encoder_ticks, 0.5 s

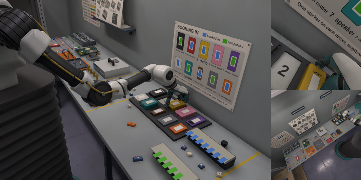R joints 31 23 64 11 -59 14, 586 -458 32, 1 1 -100, 93 -38 1, 96, tips 15 -10 124, 23 103 125, 6 104 126, -10 41 62, -22 40 56. Torso joints 376. Base. Camera -286 -871 634, 69 53 -49, 62 -79 1
2401,2307,2779,2176,1376,2212,96,15,-10,124,23,103,125,6,104,126,-10,41,62,-22,40,56,376,0,0,2048

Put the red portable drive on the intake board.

2422,2254,2896,2052,1217,2329,96,15,-10,124,23,104,125,6,105,126,-10,40,66,-22,39,59,376,0,0,2048
